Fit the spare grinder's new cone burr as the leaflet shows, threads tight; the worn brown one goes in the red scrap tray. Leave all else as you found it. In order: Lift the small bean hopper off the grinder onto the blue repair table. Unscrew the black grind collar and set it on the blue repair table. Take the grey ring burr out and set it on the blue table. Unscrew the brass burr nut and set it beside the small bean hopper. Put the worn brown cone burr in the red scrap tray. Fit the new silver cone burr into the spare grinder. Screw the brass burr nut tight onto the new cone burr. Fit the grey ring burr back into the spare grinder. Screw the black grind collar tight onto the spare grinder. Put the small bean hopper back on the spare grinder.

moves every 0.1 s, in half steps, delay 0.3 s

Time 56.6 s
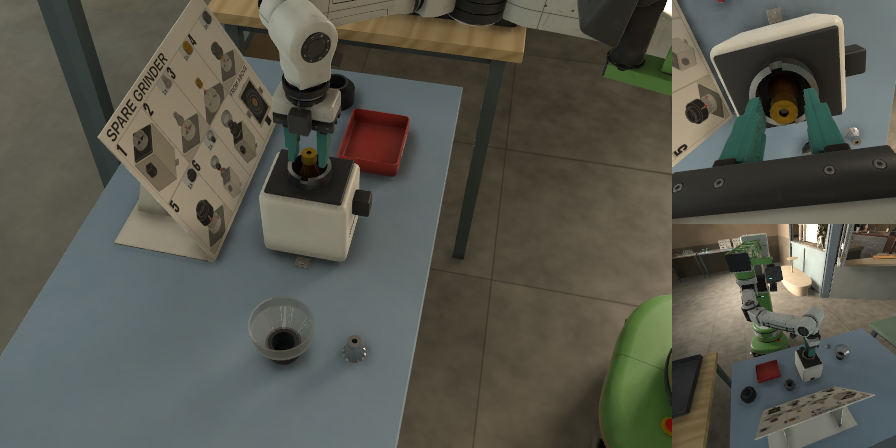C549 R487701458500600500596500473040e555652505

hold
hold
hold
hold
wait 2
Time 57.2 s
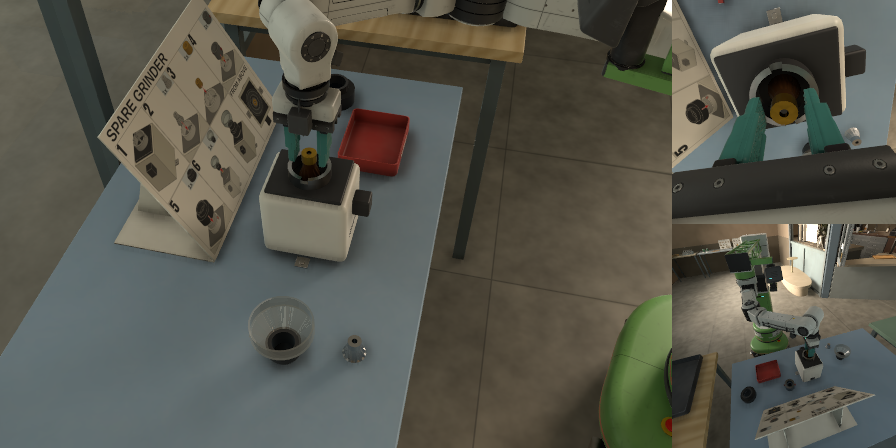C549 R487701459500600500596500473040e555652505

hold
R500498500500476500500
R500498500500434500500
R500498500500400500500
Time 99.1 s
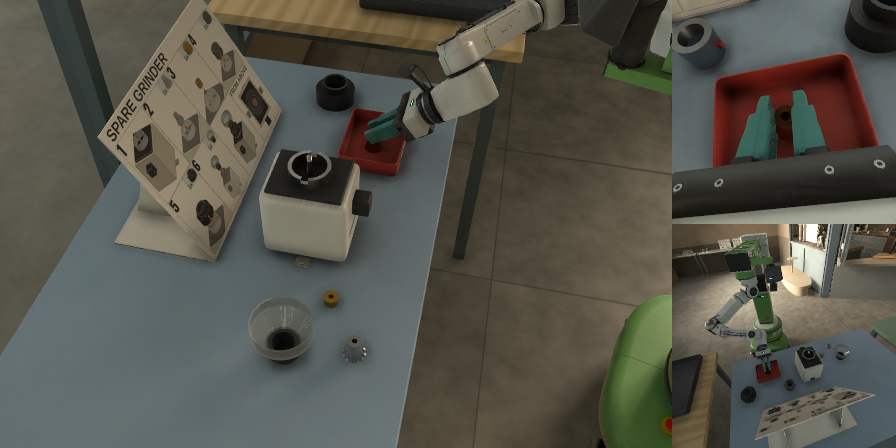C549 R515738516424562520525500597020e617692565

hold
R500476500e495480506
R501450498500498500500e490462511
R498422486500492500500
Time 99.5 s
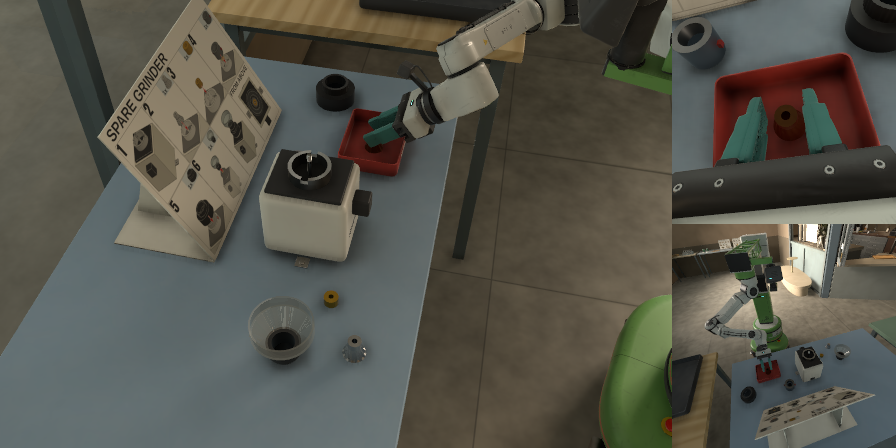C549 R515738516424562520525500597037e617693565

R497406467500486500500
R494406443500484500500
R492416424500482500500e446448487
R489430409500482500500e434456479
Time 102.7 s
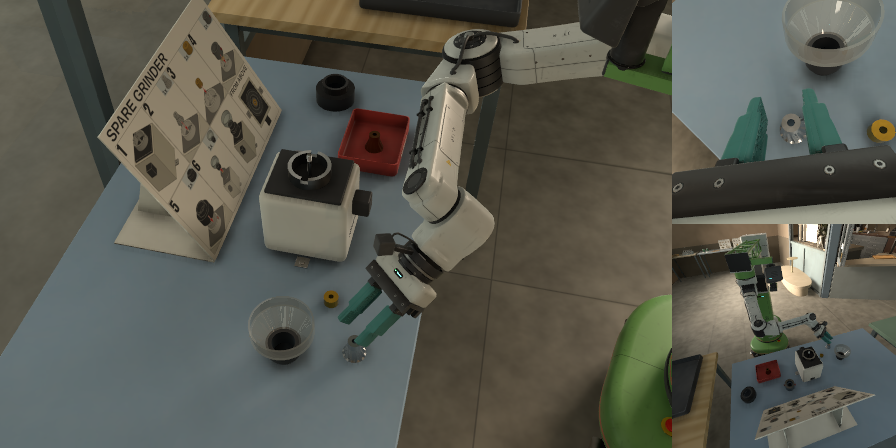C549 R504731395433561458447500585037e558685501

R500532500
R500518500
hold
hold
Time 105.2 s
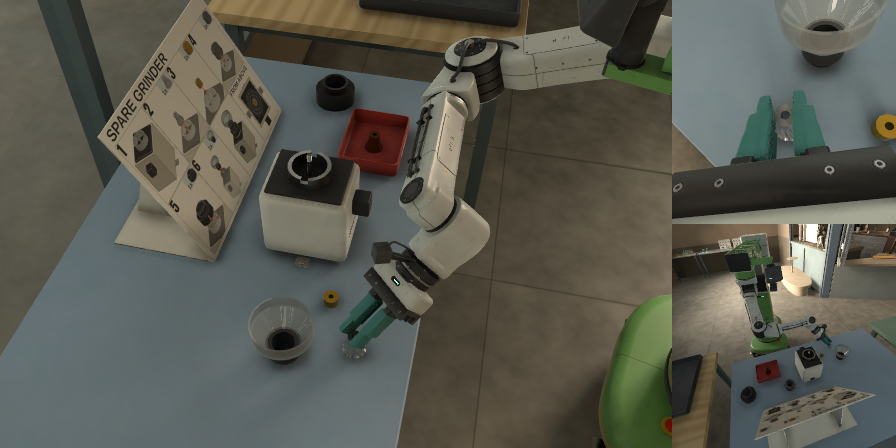C549 R503735396432561459448500585020e558688501

R478424577500514500500e507456551
R477428578500516500500e510458550
R475430582500516500500e513460549
R474432584500516500500e515460549
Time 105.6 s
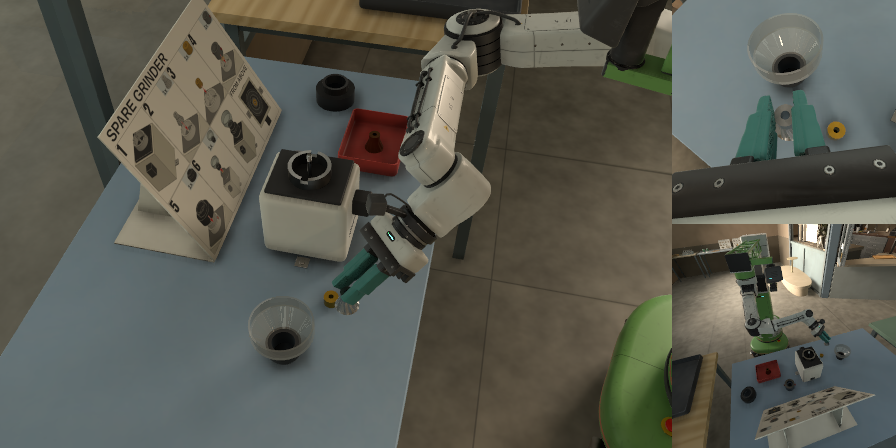C549 R500719407429561465456500590020e558679510

R474436584500514500500e518462548
R474436585500514500500e521462551
R474440588500514500500
R473442590499516502500
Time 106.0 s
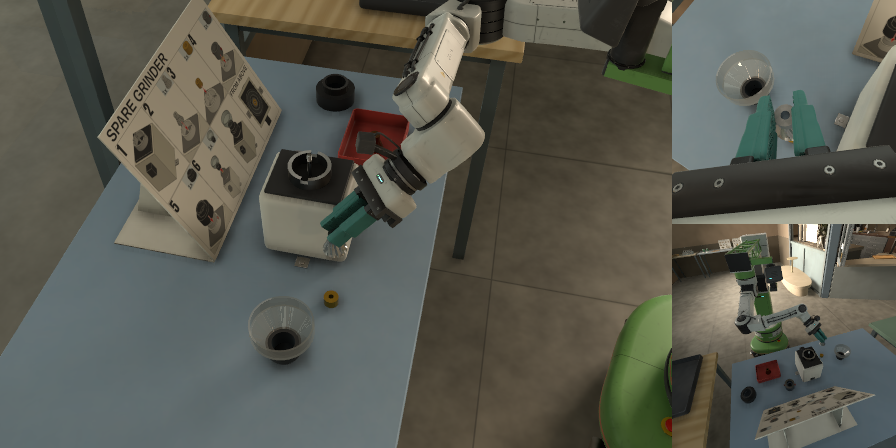C549 R495704424426561473466500594020e561670520

R473448590500516500500
R474458588502514501500
R479480570500510500500
R486502549500508500500
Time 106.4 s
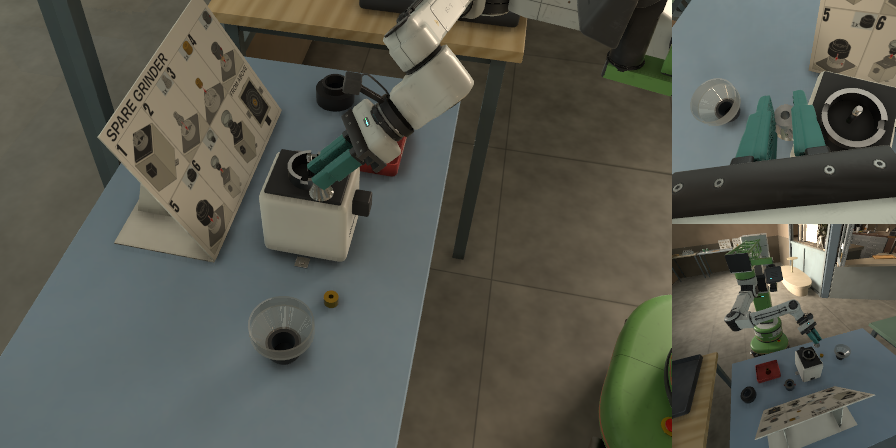C549 R490692442423561481476501597020e566663531

R493510526
hold
hold
hold
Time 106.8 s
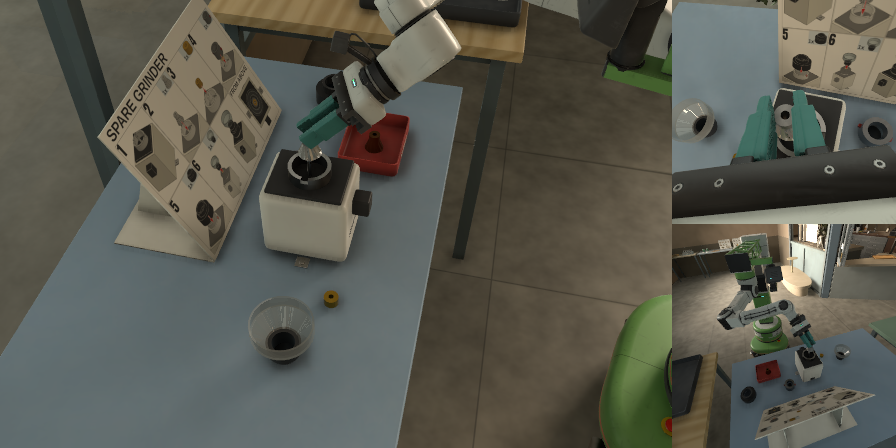C549 R485687457422561487484500599020e570661538

hold
R501506498
R501512498
R501516498
R500512500
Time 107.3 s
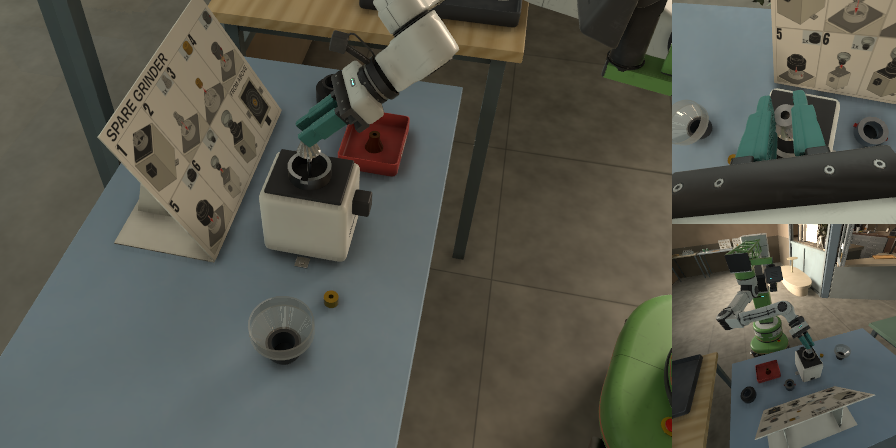C549 R485688458422561488485500599020e570662538

R500512500
R500512500
R500512500
R502512501
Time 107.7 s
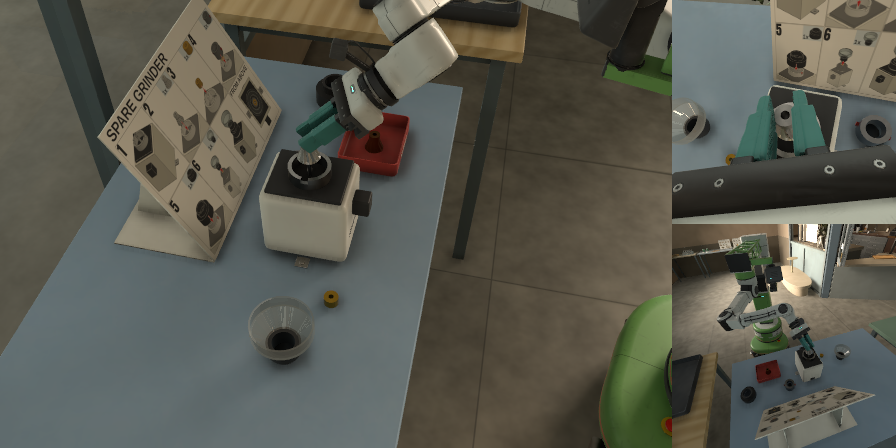C549 R485691458422561488485500599020e570663538

hold
hold
R503504499
R503502499
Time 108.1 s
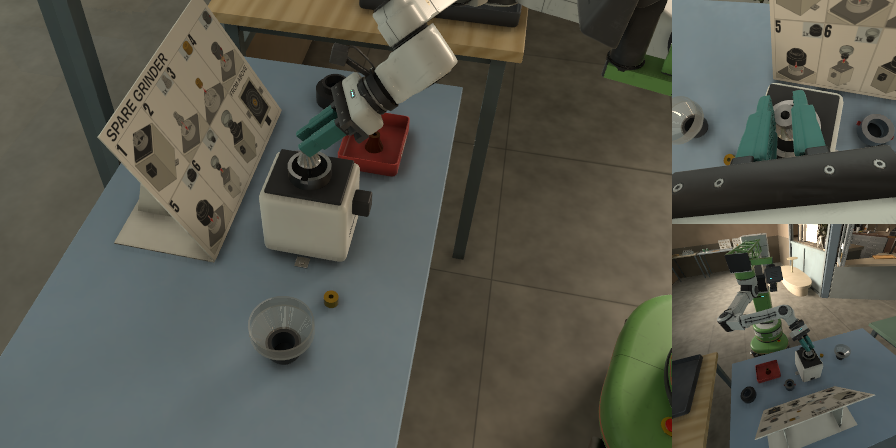C549 R485693458421560487485500599020e571665538

R505502498
hold
R501500498
R498502499500500500500
hold
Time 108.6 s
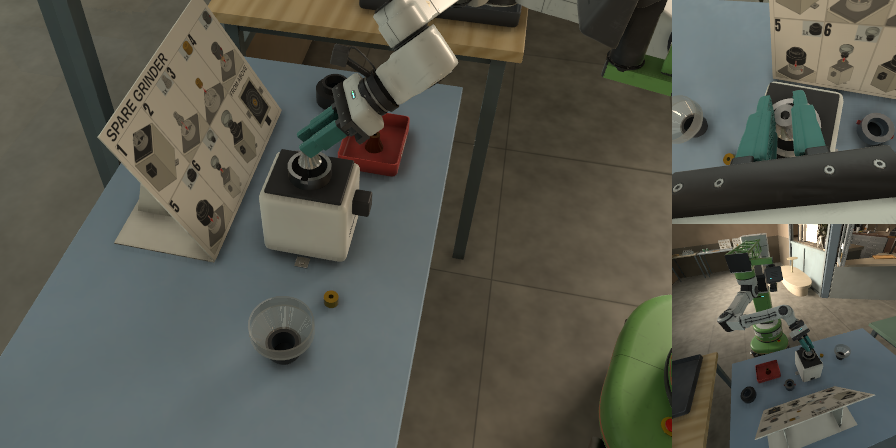C549 R485694458421561488485500599020e571665538

hold
R500498500
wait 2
R500512500
R500524500
R500528500
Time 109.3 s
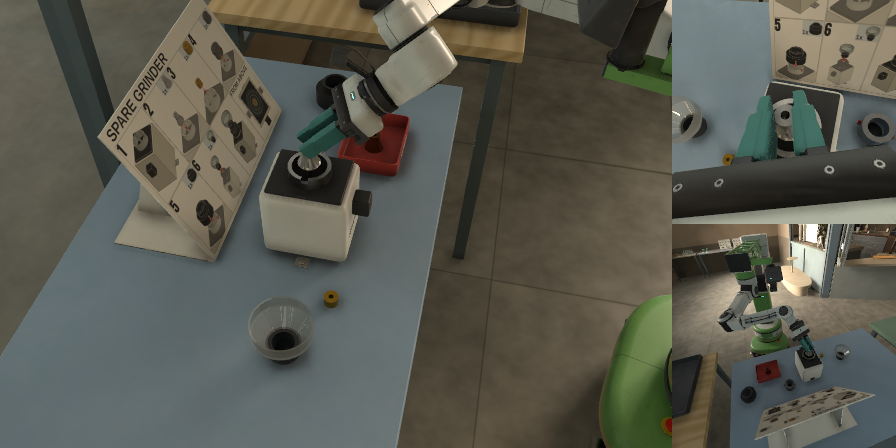C549 R485694458422561488485500599020e571665538

R500524500
R500522500
R500518500
R500508500
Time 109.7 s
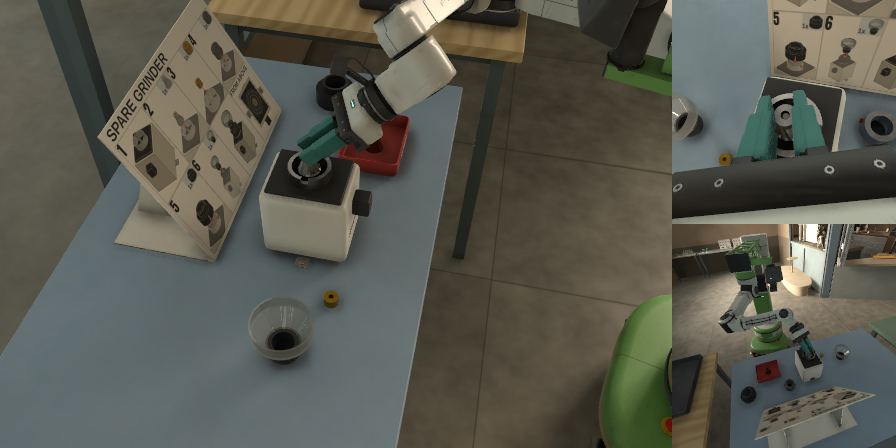C549 R485698458421561488485500599020e571668538

hold
R500502500
hold
hold
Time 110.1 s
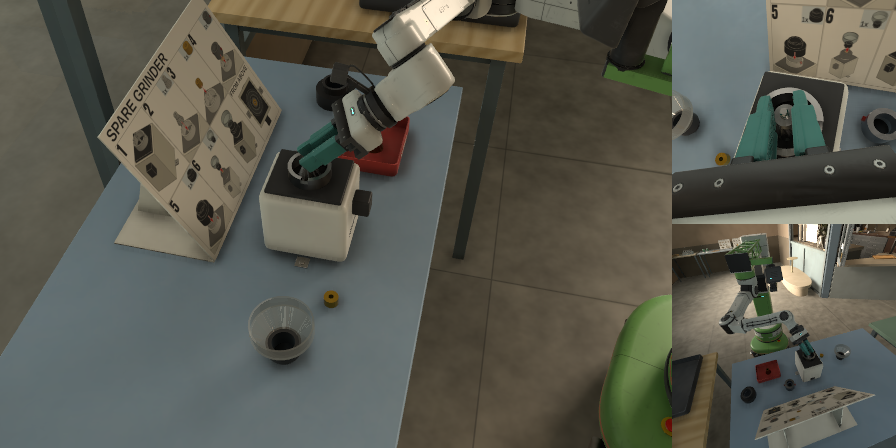C549 R485701458421561488485500599020e571670538

R500502500500500500517
hold
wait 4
R501486498501500498500
R501464498504498497500
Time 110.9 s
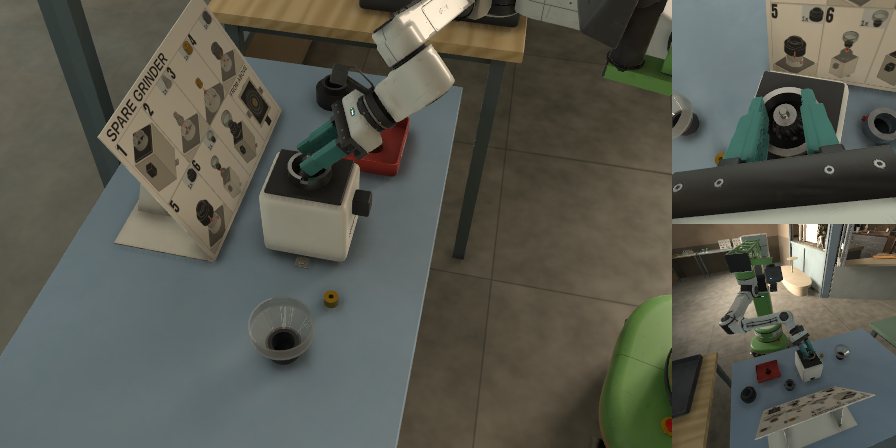C549 R485702458421561488485500599034e571670538

R505452482516488490500
R512458452535472480503
R517478423548458473500
R519508411550450470500
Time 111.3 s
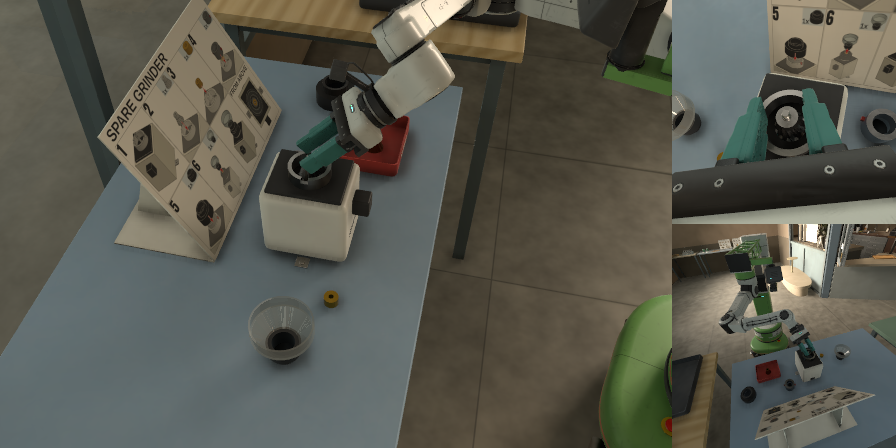C549 R485700458422561488485500599037e571668538

R519536411548448469500
R521554416543446469500
R521566425539444468500
R518578435535440467500
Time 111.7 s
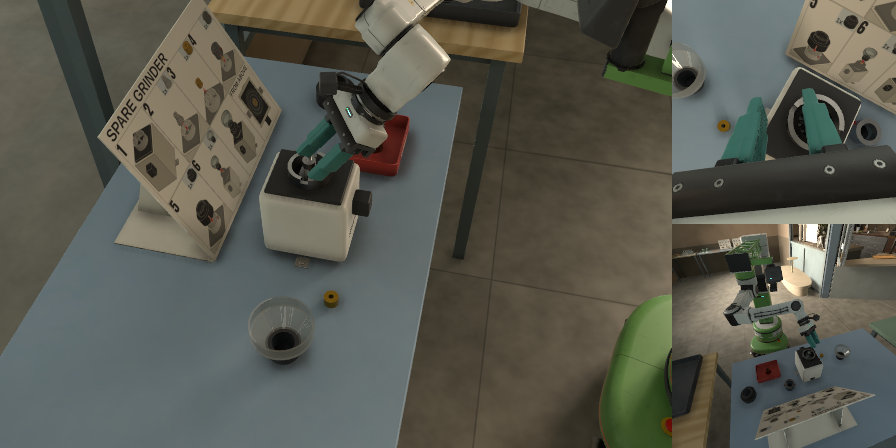C549 R488695445437577490457477587037e562654524

R517586446531438467500
R516592456526436466500
R515594467522436466500
R515598476518436466500
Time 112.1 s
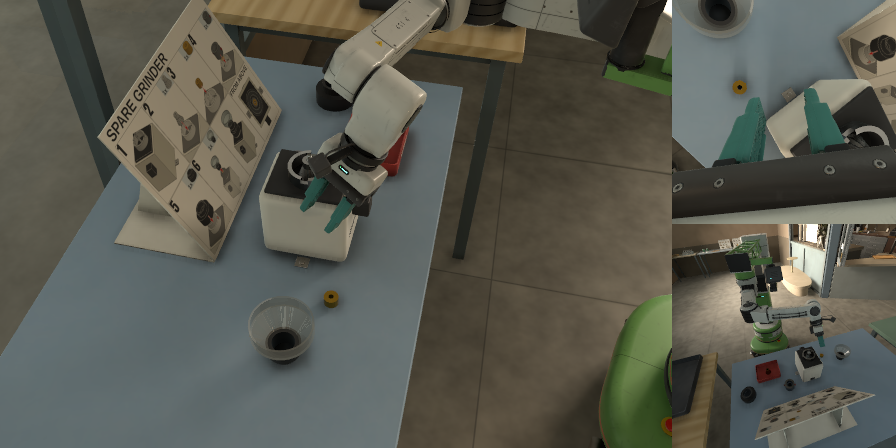C549 R492708429460592494422470554040e555655505

R512588486512442468500
R507572495508452475500
R505544498504468484500
R503520499502486492500
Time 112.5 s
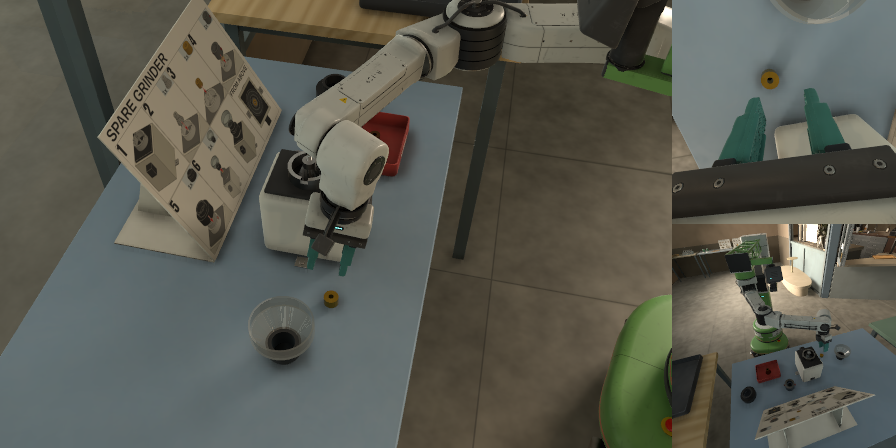C549 R495727421486599497401486509040e552665489

hold
R500498500
hold
hold
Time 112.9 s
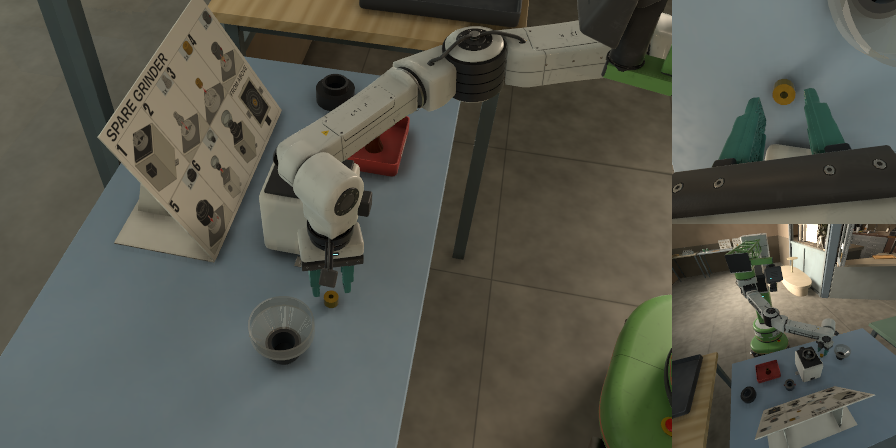C549 R496738421500600500401500484040e553671480

hold
R500520500
R500540500
R500546500
R500534500
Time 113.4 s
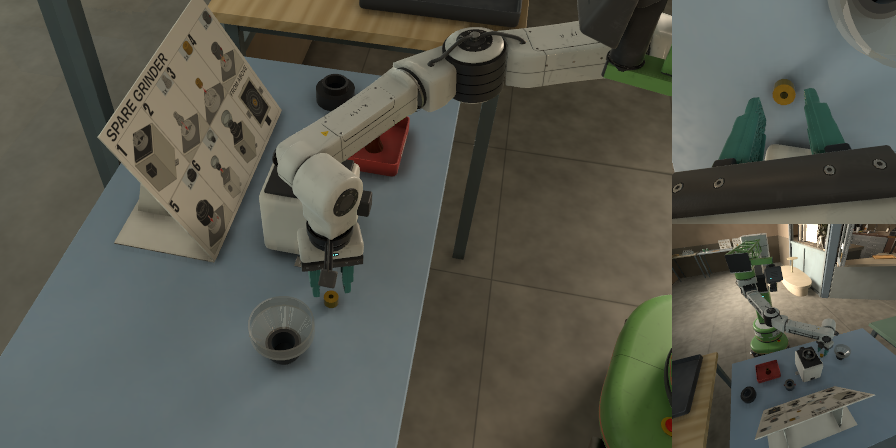C549 R496738421500600500401500484040e553671480

R500520500
R502508501
hold
R499498502500500500473
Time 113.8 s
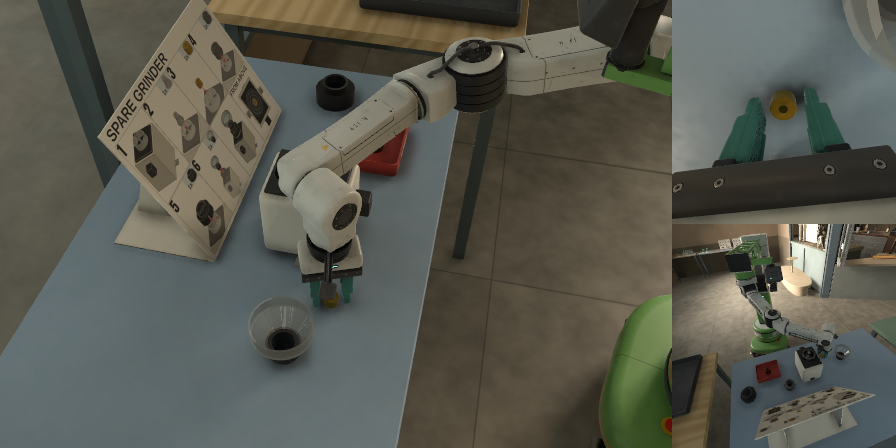C549 R496746420500600500401500484040e553675479

R500498500
hold
hold
hold
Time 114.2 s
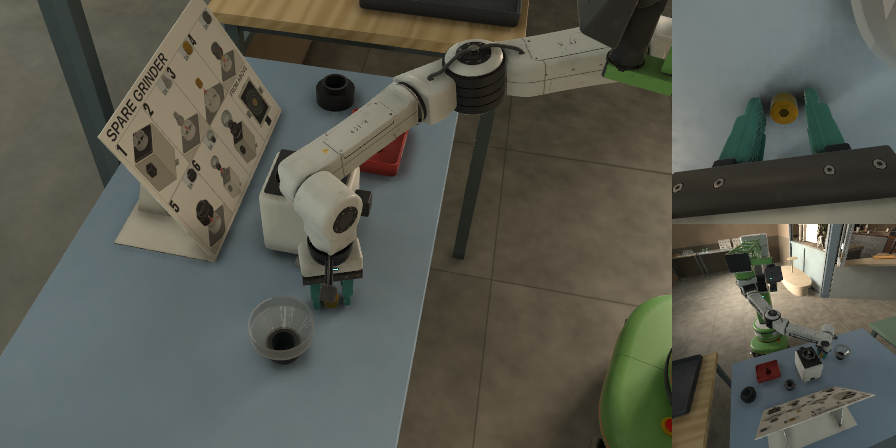C549 R496747421500600500401500484040e553676479

hold
hold
hold
hold
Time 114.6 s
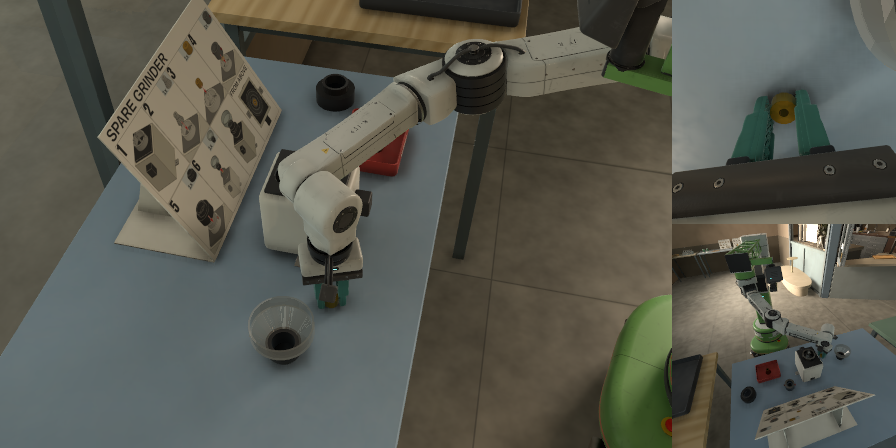C549 R496747421500600500401500484025e553676479

hold
R500476500500494500500
R500450500500488500500
R500418504499470502500
R498402508500454500500
R497390514500444500500
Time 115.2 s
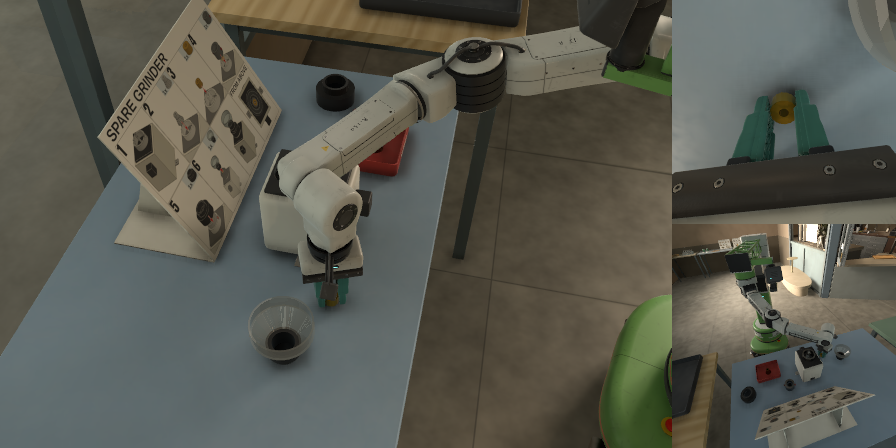C549 R496744420500600500402500482024e553675479

R495390522500440500500
R494392533500440500500
R490396540501440498500
R488402553501440498500
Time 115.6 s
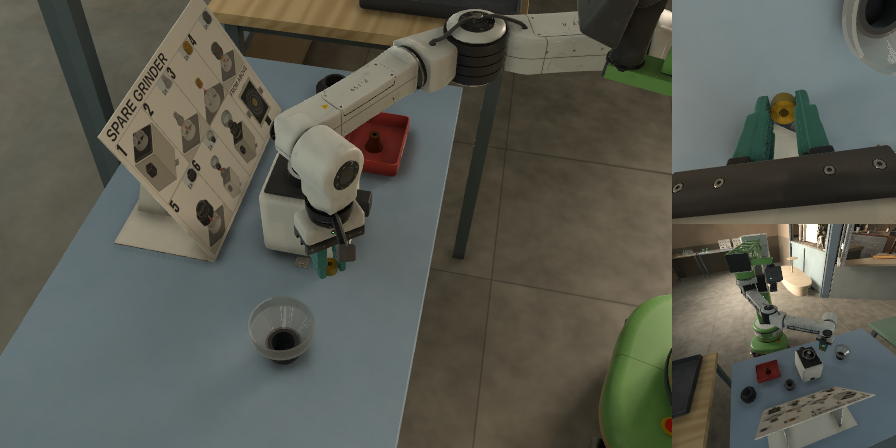C549 R496724423499600500413499451024e552665483

R485410564500440500500
R483422577500440500500
R481436585500442500500
R478458594500442500500
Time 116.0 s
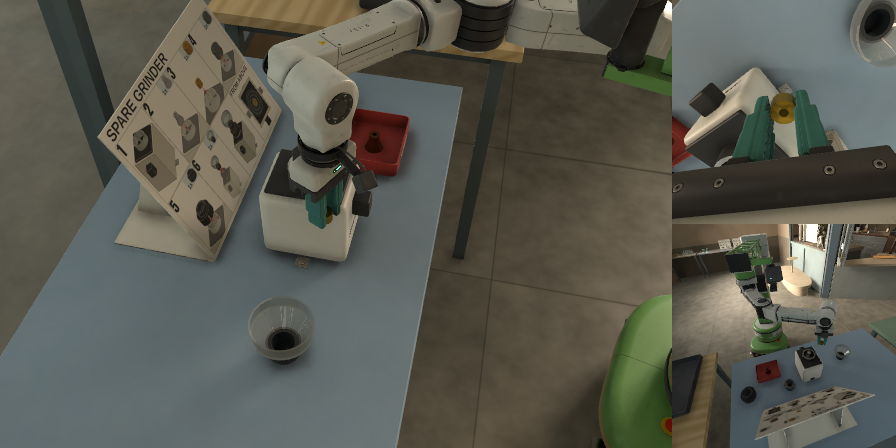C549 R493703432500600500442500419024e553653488

R478482594500444500500
R484510573502452501500
R491530543502464501500
R495526518502480501500
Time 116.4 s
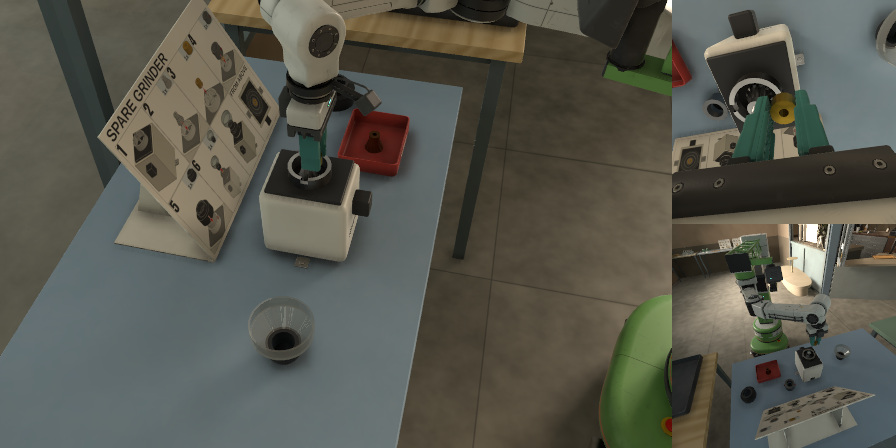C549 R490692448500600499475499403024e554646498

R499510506500494500500
hold
hold
hold
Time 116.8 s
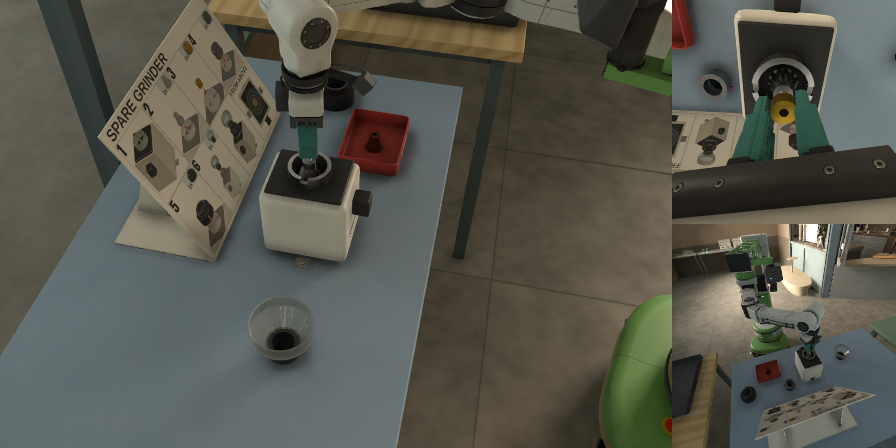C549 R487696458500600500502500400024e555648504

R500506500
R500512500
R500514500
R500512500
R500510500
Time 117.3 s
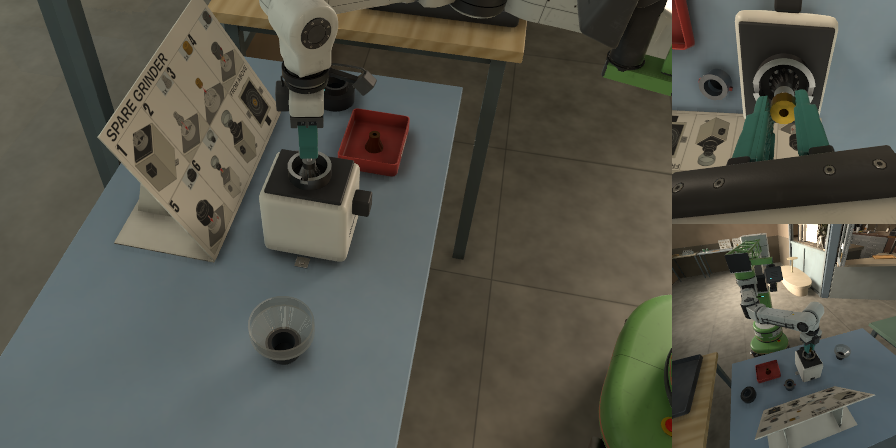C549 R487696459500600500502500400024e556648505

R500508500
R500504500
R500502500
hold
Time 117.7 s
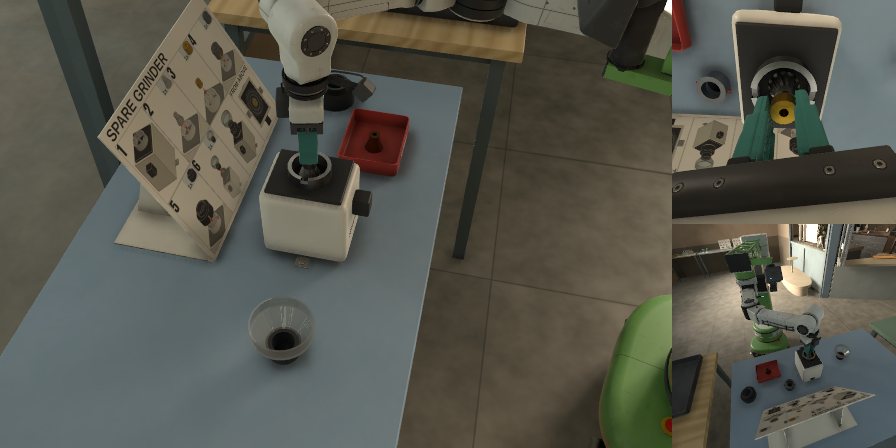C549 R487699459500600500502500400024e555650505

hold
R500502500500544500500
R500502500500588500500
R500502500500608500500
R500502500500610500500
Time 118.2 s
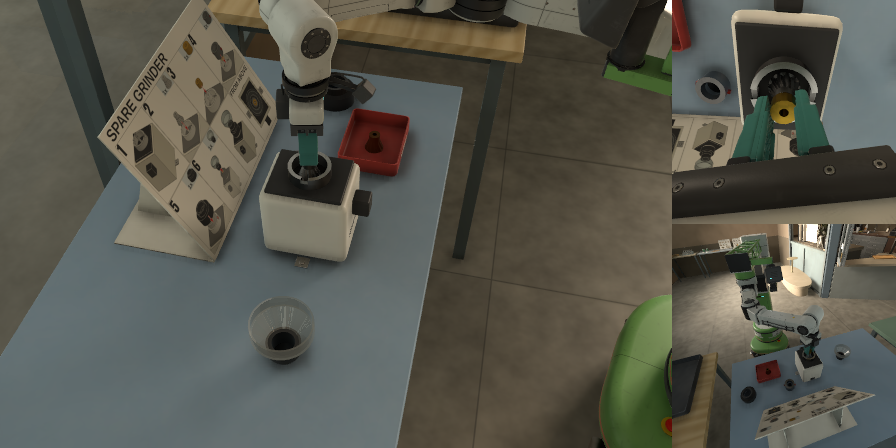C549 R487700459500600500502500400024e555650505

R500502500500610500500
R500502500500610500500
R500502500500612500500
R500502500500612500500e501510503
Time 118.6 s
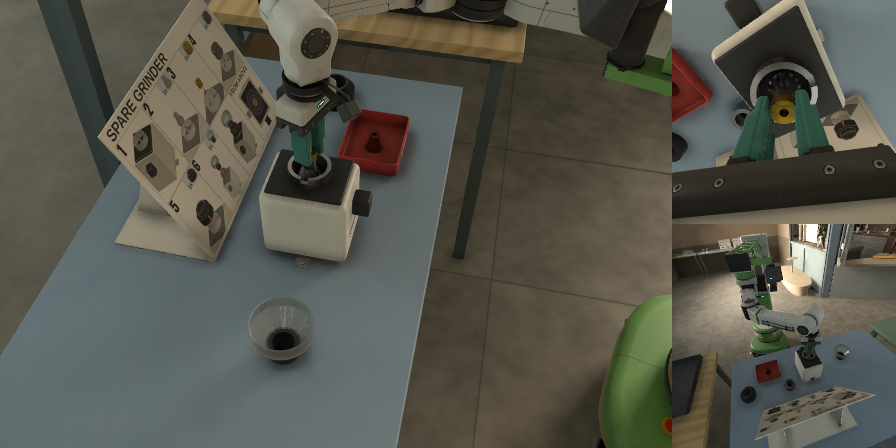C549 R487700459500600500438500421024e555650505

R500502500500612500500
R500502500500610500500
R500502500500610500500
R500502500500610500500
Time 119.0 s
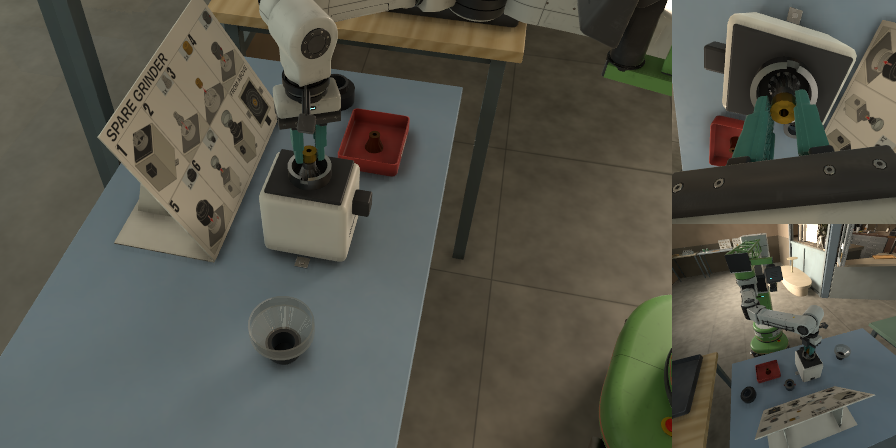C549 R487700459500600500401500488024e555650505

R500502500500612500500
R500502500500612500500
R500502500500610500500
R500502500500610500500
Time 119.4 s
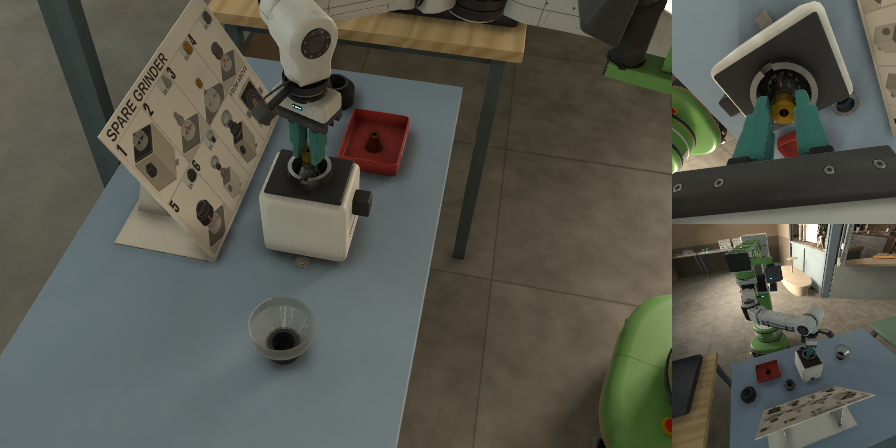C549 R487700459500600500416500554024e555651505

R500502500500610500500
R500502500500610500500
R500502500500610500500
R500502500500612500500
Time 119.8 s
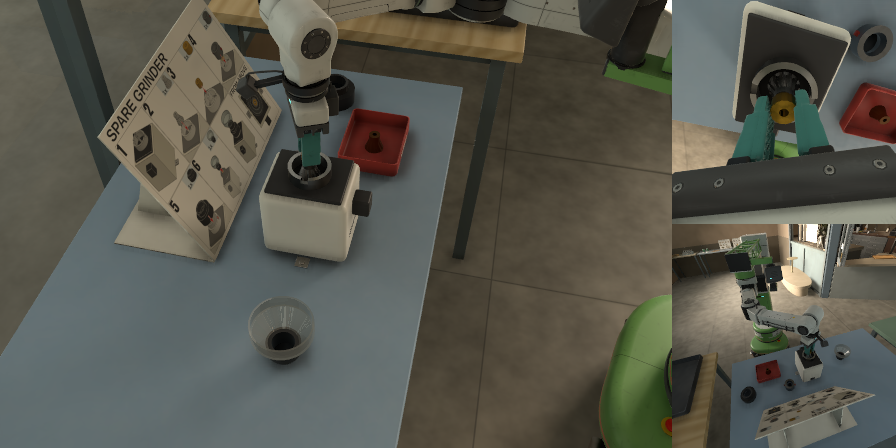C549 R487700459500600500479500598024e555650505

R500502500500612500500
R500502500500610500500
R500502500500610500500
R500502500500610500500
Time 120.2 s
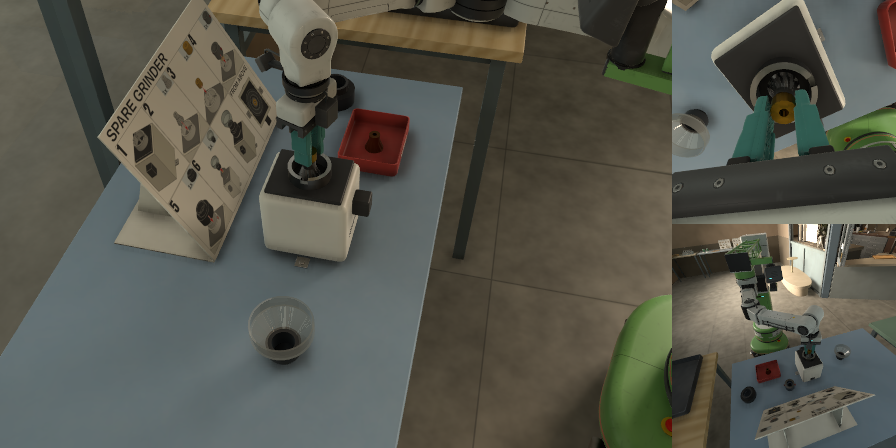C549 R487700459500600500554500584024e555650505

R500502500500610500500
R500502500500610500500
R500502500500612500500
R500502500500604500510
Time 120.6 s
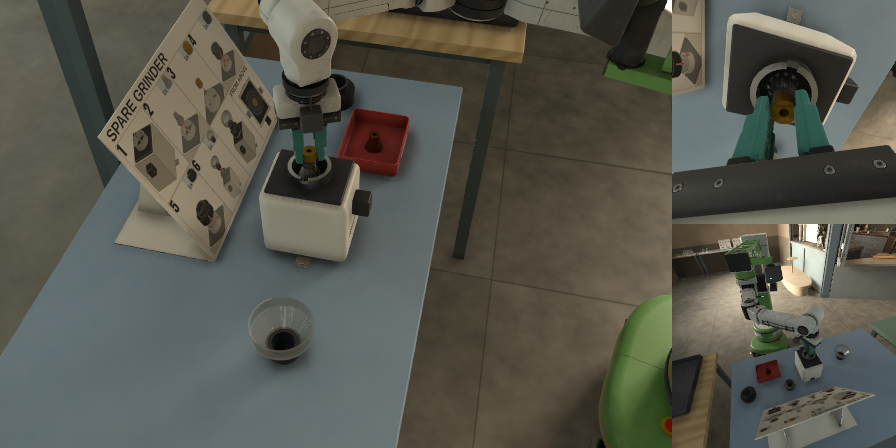C549 R487700459500600500599500511024e555650505

R500502500500566500500
R500502500500526500500
R500502500500506500500
hold
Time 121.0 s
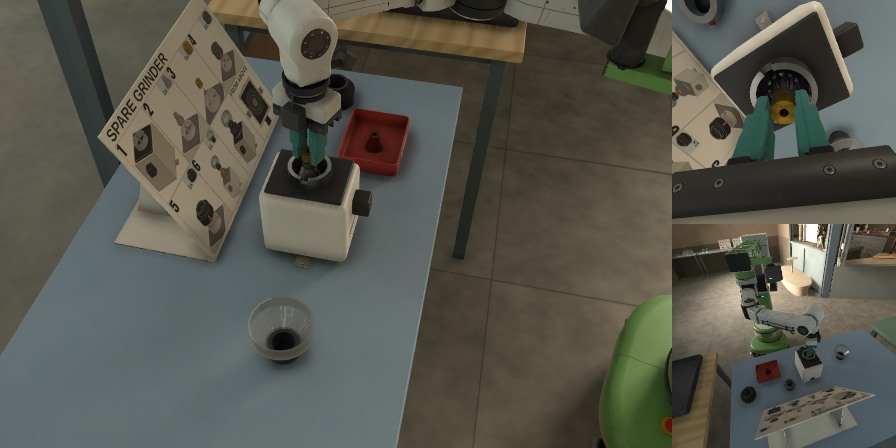C549 R487700459500600500579500439024e555649505

hold
R500498500500456500500
R500498500500412500500
R501498498500392500500
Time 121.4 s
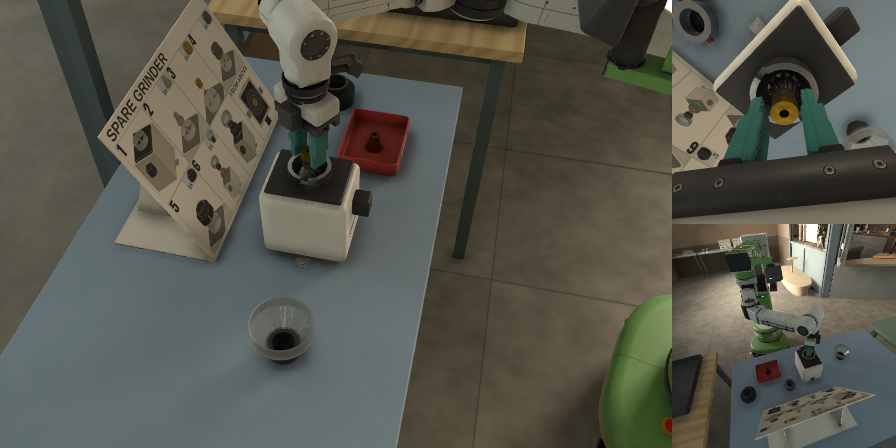C549 R487700459500600500571500430034e555649505

R503498499500390500500
R502500501500390500500
R499500502500390500500
R500500500500390500500
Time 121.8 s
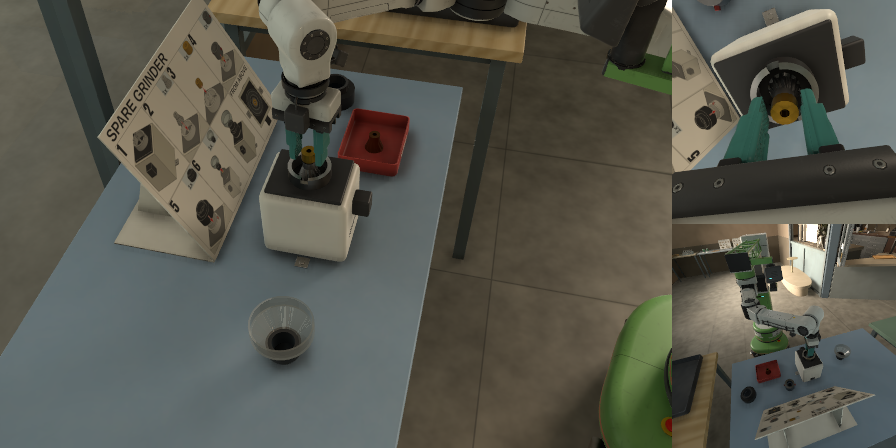C549 R487700459500600500593500463034e555649505

R501498498500390500500
R500498500500392500500
R500498500500392500500
R500498500499390502500
